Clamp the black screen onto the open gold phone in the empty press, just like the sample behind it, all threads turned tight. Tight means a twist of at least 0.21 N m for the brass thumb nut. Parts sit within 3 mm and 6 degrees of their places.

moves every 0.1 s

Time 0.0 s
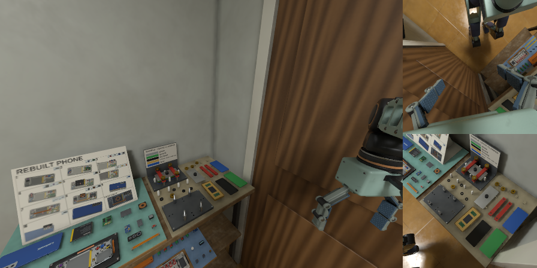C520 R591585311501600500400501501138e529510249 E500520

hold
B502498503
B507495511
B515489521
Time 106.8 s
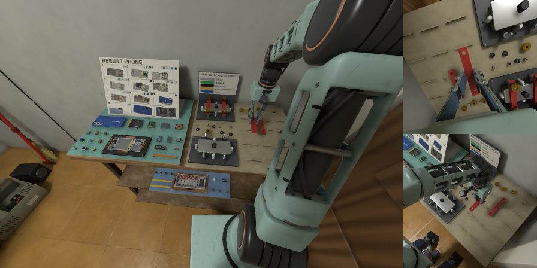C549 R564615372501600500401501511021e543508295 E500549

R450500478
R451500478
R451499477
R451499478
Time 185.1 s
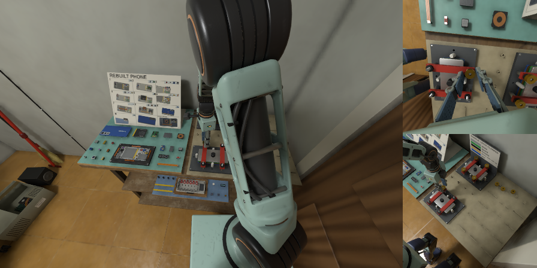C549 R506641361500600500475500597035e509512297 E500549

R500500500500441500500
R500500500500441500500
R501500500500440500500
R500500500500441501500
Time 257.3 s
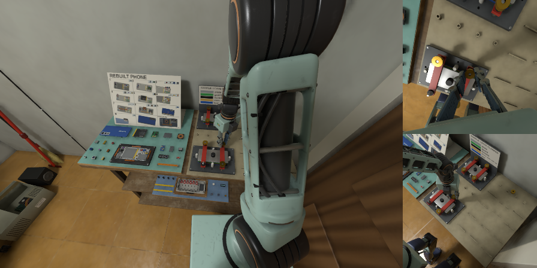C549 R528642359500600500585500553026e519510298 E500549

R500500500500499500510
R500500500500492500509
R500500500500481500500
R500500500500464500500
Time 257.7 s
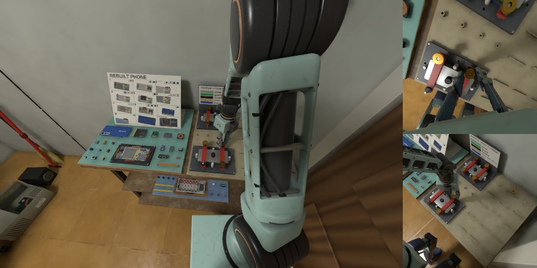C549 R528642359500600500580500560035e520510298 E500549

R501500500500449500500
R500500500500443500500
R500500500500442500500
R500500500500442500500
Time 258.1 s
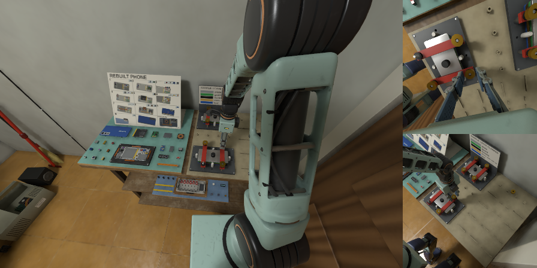C549 R529642359501600500506500600035e525509298 E500549

R500500500500442501500
R500500500500442501500
R500500500500440500500
R500500500500440500500
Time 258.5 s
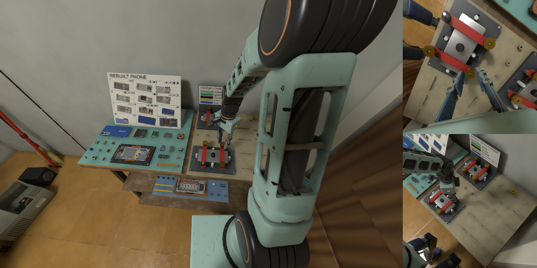C549 R529642359500600500427501569035e530509298 E500549

R500500500500441500500
R501500500500442501500
R500500500500442501500
R500500500500442500500
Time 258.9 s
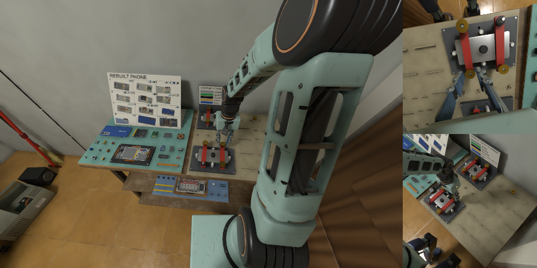C549 R529642359500600500401500488035e536509298 E500549

R500500500500441500500
R500500500500441500500
R500500500500441500500e517503501
R500500500500440500500
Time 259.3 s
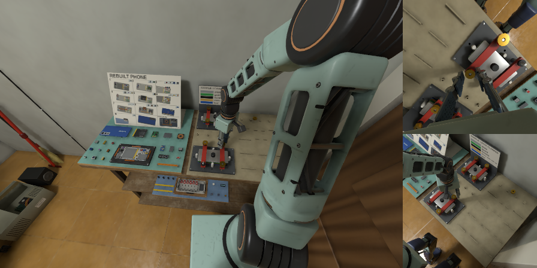C549 R529641359501600500437500422035e542510299 E500549

R500500500500441501500
R499500500500441501500
R500500500500444500465
R500500500500457500500
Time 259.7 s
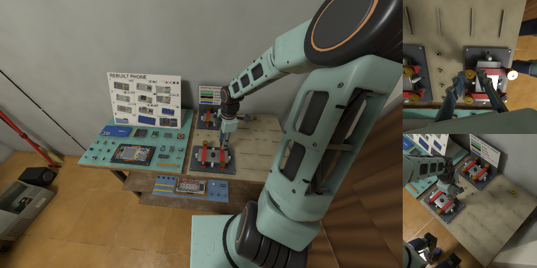C549 R529641359501600500519500402035e549511299 E500549

R500500500500472500500
R500501500500487500500
hold
hold
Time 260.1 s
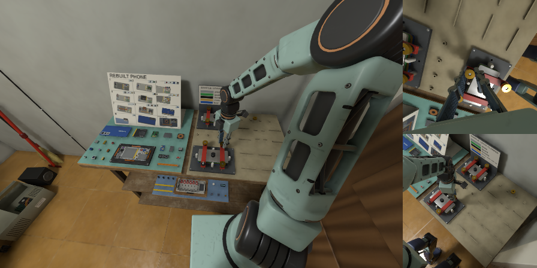C549 R529641359501600500553499415026e551512299 E500549

hold
hold
R500501500500516500500
R500501500500534500500
R500501500500548500500
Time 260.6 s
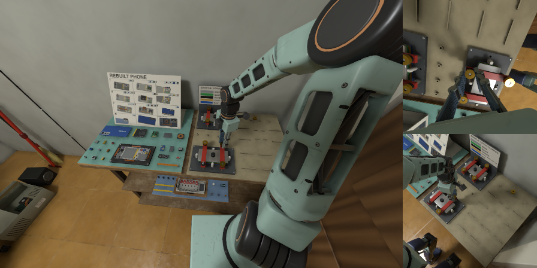C549 R529641359501600500531500405026e549511299 E500549

R500501500500556500500
R500501500500560500500
R500501500500561499500
R500501500500560499500
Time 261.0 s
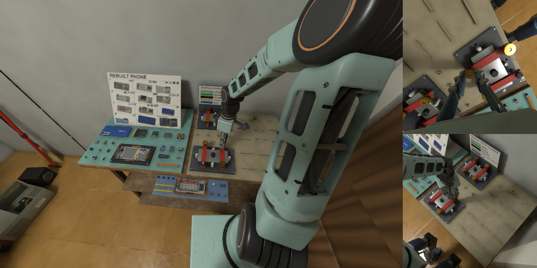C549 R529641359500600500459500409025e542510299 E500549

R500501500500560500500
R500501500500560500500
R500501501500559500500
R500501501499560500500
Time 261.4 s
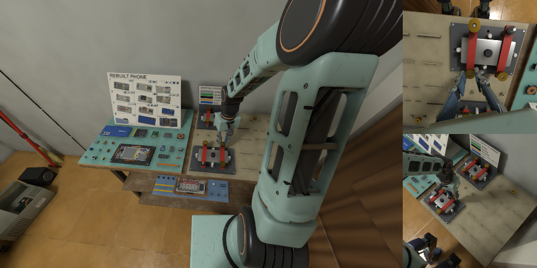C549 R529641359500600500401500486025e536509298 E500549

R500501500499560500500
R500501500500561500500
R500501500500559500500
R500501500500547499500
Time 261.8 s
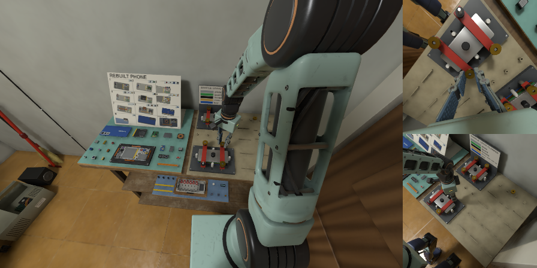C549 R529641359500600500427500569025e530509298 E500549

R500500500500535499500
R500500500500530500500
R500500500500499500500
hold
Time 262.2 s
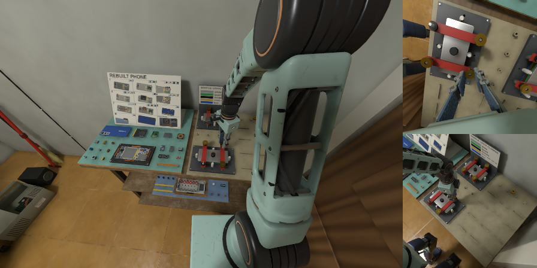C549 R528641359500600500452500588025e528509298 E500549

hold
hold
hold
R500500500500503500500
R500500500500507500500
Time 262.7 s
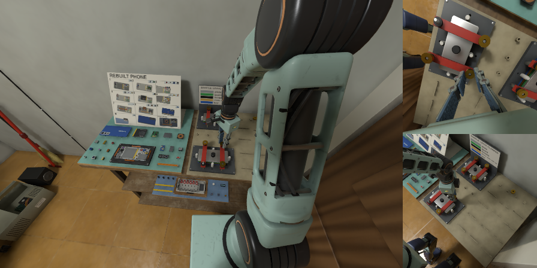C549 R528641359500600500448500585025e528509298 E500549

R500500500500509500500
R500500500500509500500
hold
hold
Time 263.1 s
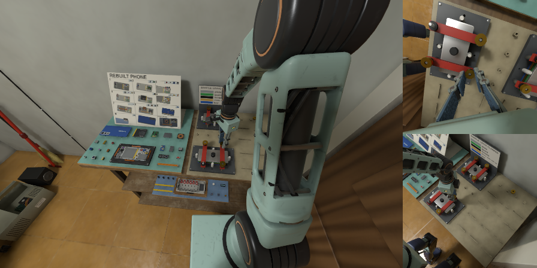C549 R528641359500600500457500590025e528509298 E500549

R500500500500502500511
hold
hold
hold
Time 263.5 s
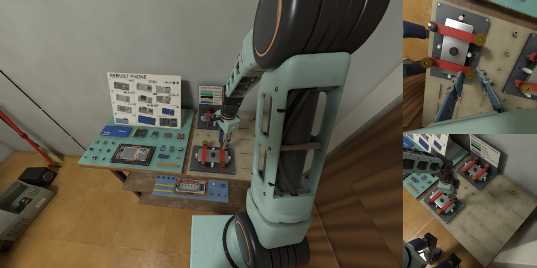C549 R528641359500600500459500591036e528509298 E500549

hold
hold
R500494500500499500500
R502488502500497500500
R512486512500489500500
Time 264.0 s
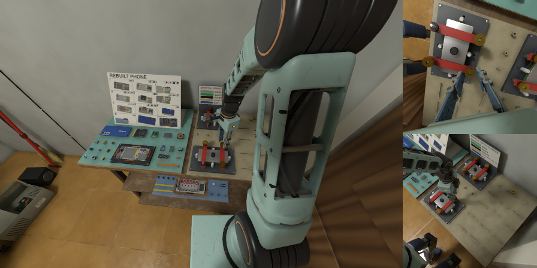C549 R529639359500600500457500590036e528508296 E500549

R523489524500481499500
R534494536500474499500
R540497544501468499500
R543499546501465499500
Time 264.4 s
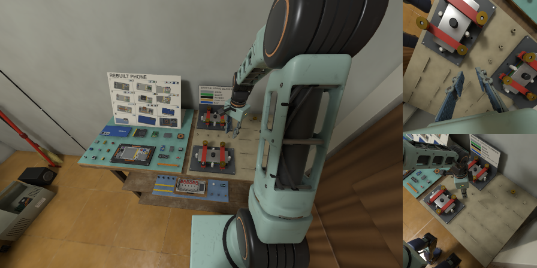C549 R542635373501600501427501569036e534512304 E500549

R544500547502464499503
R544500547502464499503
R544500546502464500500
R544500548503464500500
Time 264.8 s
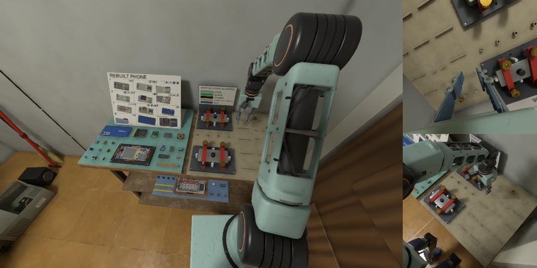C549 R562635393501600502402501522039e547523316 E500549

R544501548503464500500
R543503547503464500500
R543507546503465500500
R538517542503466500500
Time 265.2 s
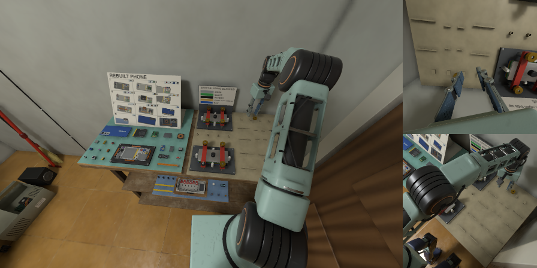C549 R581636412498600504405500469039e561542328 E500549

R532527536502469500500
R520530523502480499500
R508527511502491499500
R501516504
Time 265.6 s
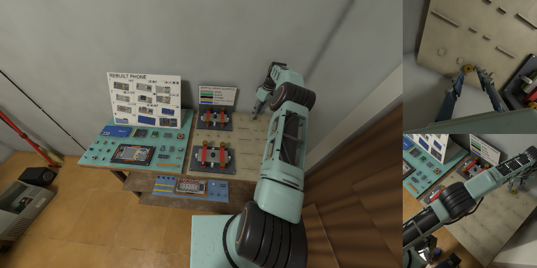C549 R590648422496600505419500441039e567564336 E500549

R500508502
hold
hold
hold
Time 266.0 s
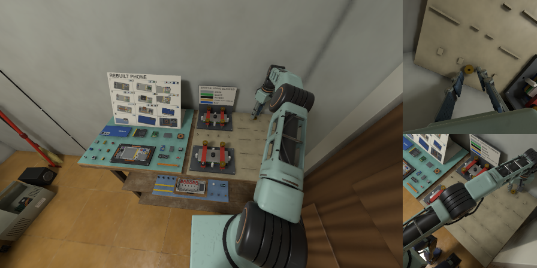C549 R591650423497600506419501441039e567565337 E500549

hold
hold
R501503499
R501507499500501501500
R501509499
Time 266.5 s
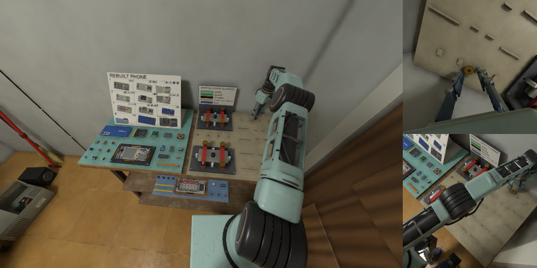C549 R591652423497600506419500442039e567565337 E500549

R501508500500500500500
R500505500
R500502500
hold
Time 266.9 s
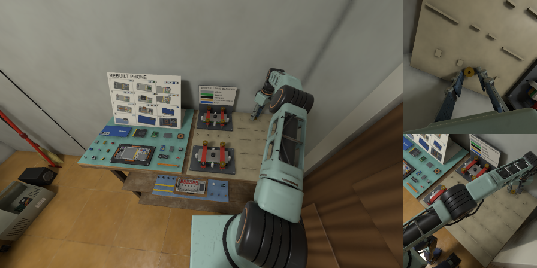C549 R591654422496600506419500442039e567566337 E500549

R500499500500500500461
hold
R500500500
hold
